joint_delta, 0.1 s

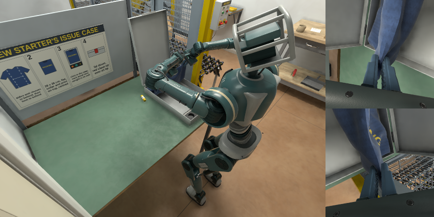R joints 99 40 -98 101 -112 72 -25, 571 -163 224, 52 0 -85, 85 2 52, 8. L joints 101 21 -100 94 69 -76 -12, 563 46 222, 52 2 -85, -85 -1 -52, 8. Torso joints 405. Base. Camera -188 756 907, 52 -49 -70, -67 -74 2

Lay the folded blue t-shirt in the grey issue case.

R499501499505500502503499 L498503500508498501504499 B500500500
